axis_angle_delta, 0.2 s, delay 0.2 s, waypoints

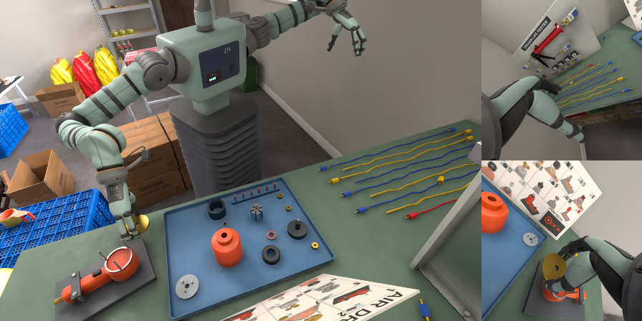R 394 -537 154, 1 1 -100, 87 -49 0, 49, tips 13 7 104, 20 70 105, 5 69 105. L 455 233 362, 0 0 -100, -100 0 0, 81, tips 13 10 103, 18 -89 104, 3 -90 105. Base. Camera 846 -544 609, -61 47 -64, 67 73 -10

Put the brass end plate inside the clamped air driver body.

right position: -1.8 -7.2 -1.5; rotation: -0.03 0.03 -1.00 13.6; gripper: 3.5; thumb: 0.0 1.0 -0.1; index: 0.0 -0.5 0.0; middle: 0.0 -0.6 -0.1
left position: 0.0 0.1 0.0; rotation: -0.96 0.23 -0.13 0.1
base: 0.0 0.1 0.0
